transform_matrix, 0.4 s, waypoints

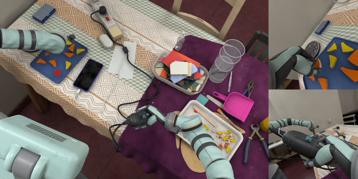R 447 -25 161, -79 48 -37, 49 87 8, 13, tips 11 14 106, 21 47 104, 5 33 91. L 495 482 45, 0 0 -100, -3 -100 0, 8, tips 13 -24 105, 13 -52 106, 6 -37 57. Base. Camera 126 -202 1155, 38 23 -90, 63 -77 7
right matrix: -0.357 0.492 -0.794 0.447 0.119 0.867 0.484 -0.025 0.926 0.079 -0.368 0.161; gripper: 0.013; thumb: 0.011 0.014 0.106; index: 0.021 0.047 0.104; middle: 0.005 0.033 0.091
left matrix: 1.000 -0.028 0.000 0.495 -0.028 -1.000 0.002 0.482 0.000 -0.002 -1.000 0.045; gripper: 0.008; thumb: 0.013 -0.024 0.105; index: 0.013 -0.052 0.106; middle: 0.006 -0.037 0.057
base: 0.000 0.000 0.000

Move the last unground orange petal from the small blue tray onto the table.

right matrix: -0.360 0.492 -0.792 0.447 0.121 0.867 0.483 -0.026 0.925 0.079 -0.372 0.162; gripper: 0.000; thumb: 0.015 0.029 0.105; index: 0.017 0.033 0.099; middle: 0.005 0.029 0.087
left matrix: 0.875 -0.484 -0.002 0.529 -0.484 -0.875 0.002 0.345 -0.002 -0.001 -1.000 0.044; gripper: 0.000; thumb: 0.013 -0.030 0.104; index: 0.014 -0.046 0.104
